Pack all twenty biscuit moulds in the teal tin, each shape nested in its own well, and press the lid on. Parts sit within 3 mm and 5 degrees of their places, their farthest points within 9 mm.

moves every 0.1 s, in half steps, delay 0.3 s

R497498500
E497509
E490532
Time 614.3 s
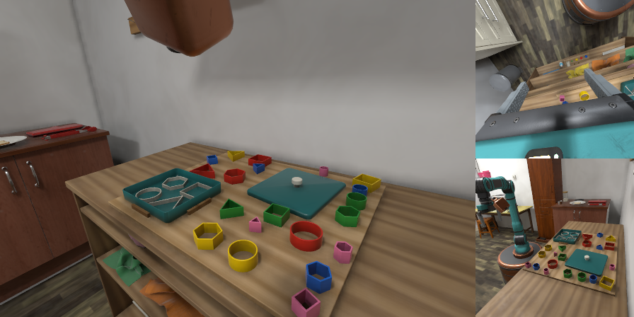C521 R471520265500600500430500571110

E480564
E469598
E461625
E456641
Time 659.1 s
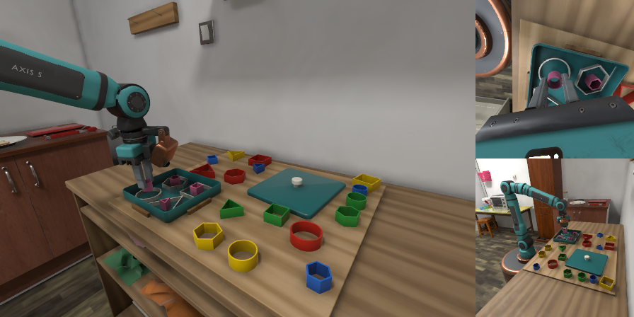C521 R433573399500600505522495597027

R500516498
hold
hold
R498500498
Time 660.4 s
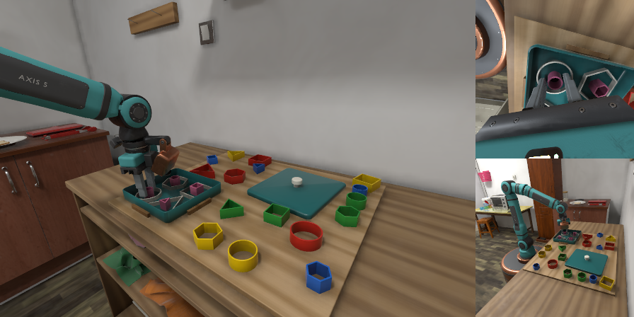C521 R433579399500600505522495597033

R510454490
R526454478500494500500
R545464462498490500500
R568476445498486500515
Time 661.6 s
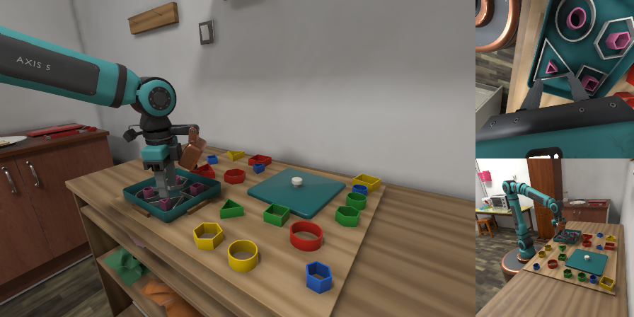C521 R456570381500600504507496600048

R610498410498482498500
R610500409496482498500
R609498409496484498500
R609498410496482500500
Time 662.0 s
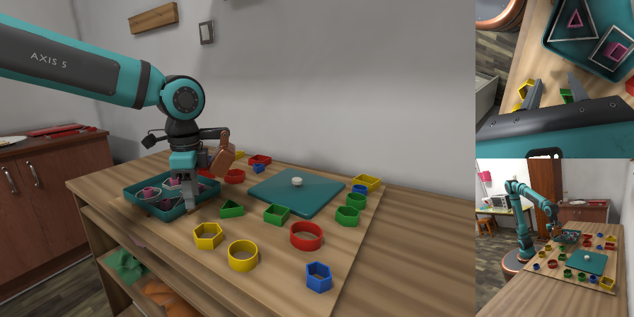C521 R474570366500600503498497600048

R609498410498482500500
R610500409498482498500
R609500409498482498500
R608498409496484497500
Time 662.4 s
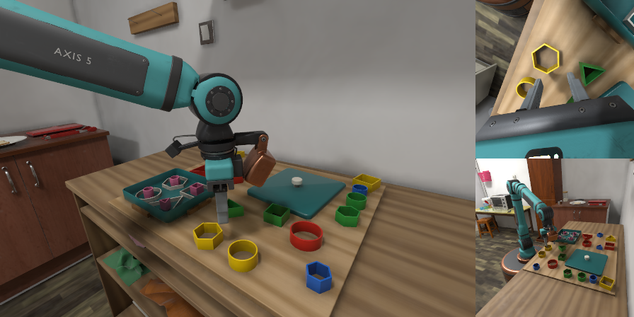C521 R492570351500600502488498599048

R608498412496484499500
R601502417496484499500
R589504425496482499500
R570504441499484498500
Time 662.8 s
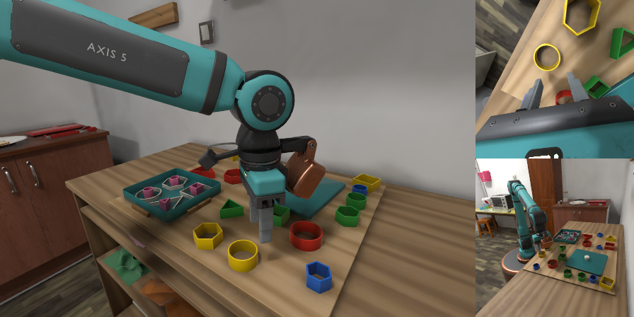C521 R510570337500600502477498597048

R548504458499488498500
R530502474
R513504488
hold
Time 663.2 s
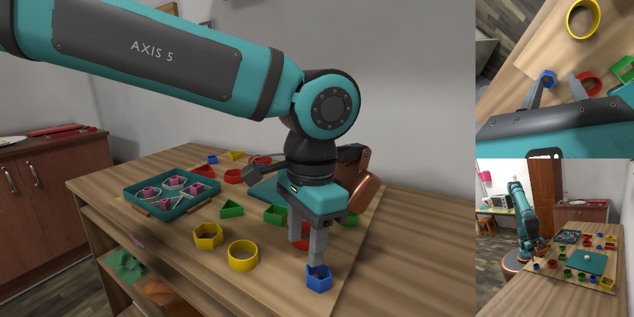C521 R526571324499600500468500595048

hold
hold
hold
hold
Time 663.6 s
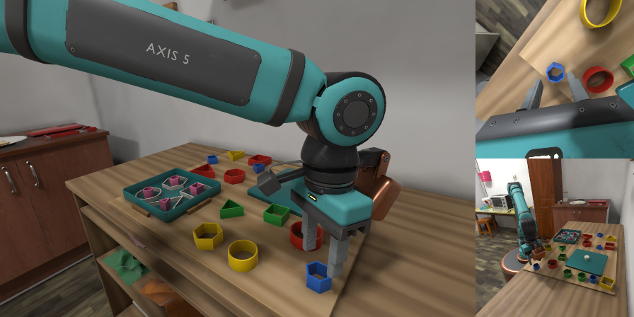C521 R530572321500600500466500594048

hold
R497496503
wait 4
R496508501
R495520502
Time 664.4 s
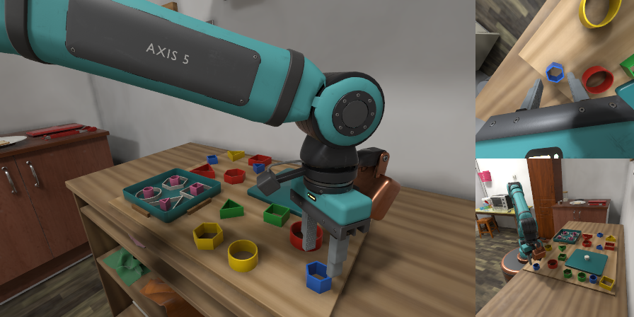C521 R530572321500600500466500594048

R495532502
R496536501
R496532499
R498524499
hold
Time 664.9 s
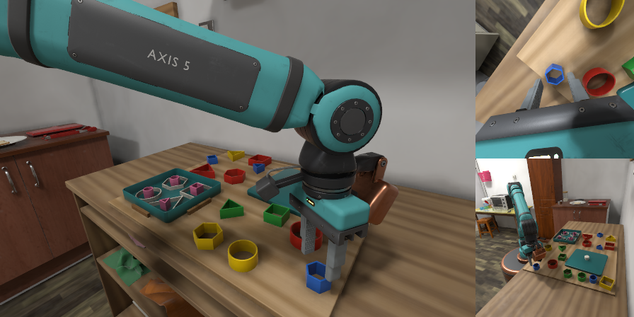C521 R530575321500600500466500594048

R497506501
hold
R497498501500500500485
hold
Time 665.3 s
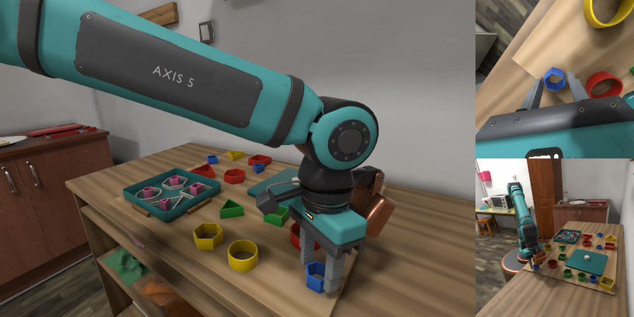C521 R530580321500600500466500594048

hold
hold
R496498499500500500496
hold
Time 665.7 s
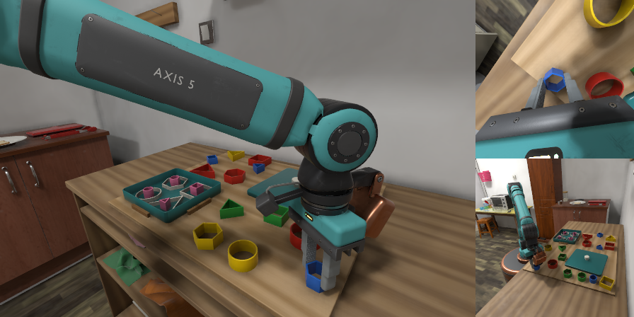C521 R530580321500600500466500594036

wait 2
R491484507
R482470519
R467448539
R450436556
R432434577
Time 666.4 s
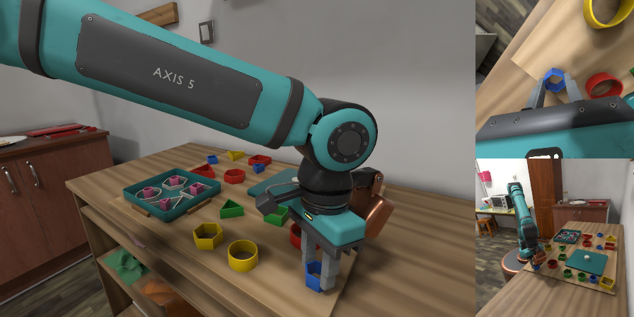C521 R529579322500600500466500594036

R417442593
R409462603
R406480606502498501500
R405492608
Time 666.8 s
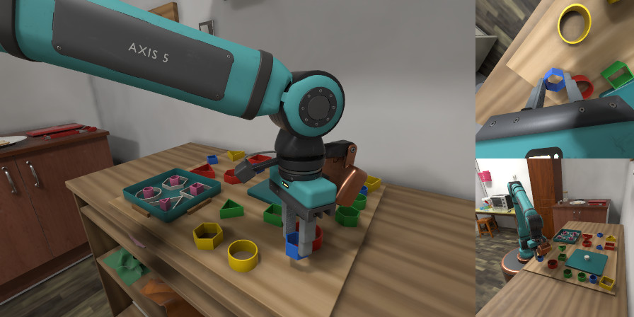C521 R521570331500600500466501594036

R405496608
R406498610
R406498610
R404498609
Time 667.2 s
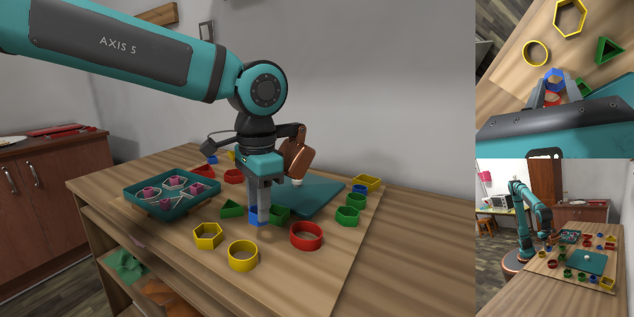C521 R506566349500600500465500594036

R404498609
R404496609
R406498608
R406498608
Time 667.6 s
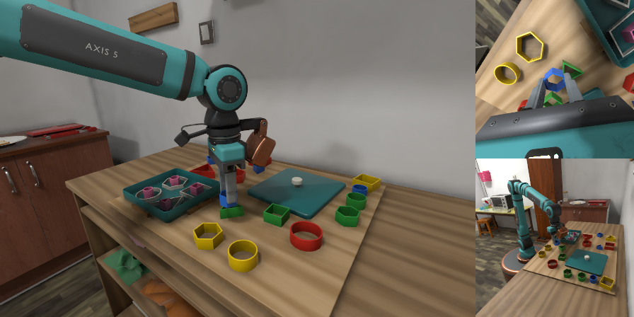C521 R491567367500600500465501594036

R406498610
R406498610
R406498610502498501500
R406500608
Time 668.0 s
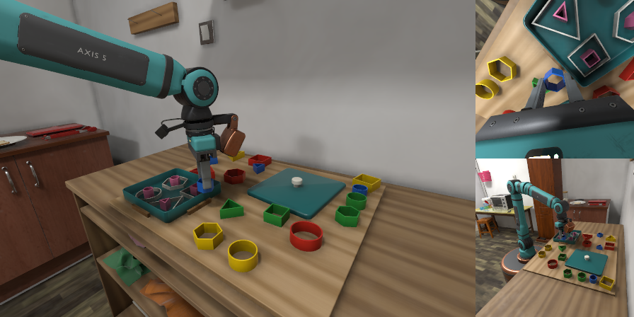C521 R475566385500600500465501594036

R409504607
R416508596
R427510584
R447512561
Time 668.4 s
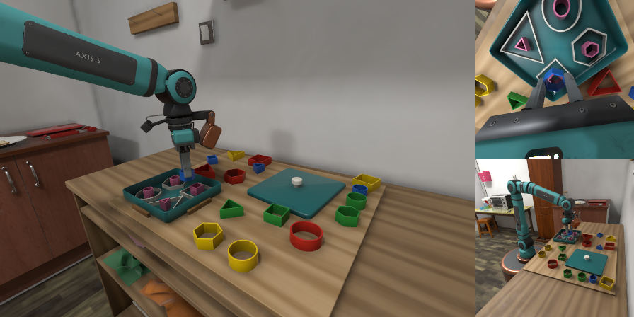C521 R460567403501600500464501593036

R463512541
R481512523
R492508510
hold
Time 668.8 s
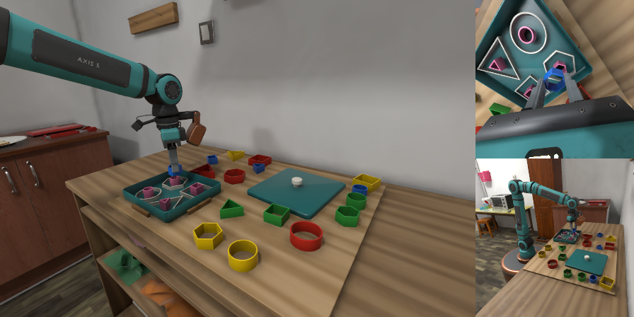C521 R449569416500600500464500593036

R498500499
hold
hold
hold
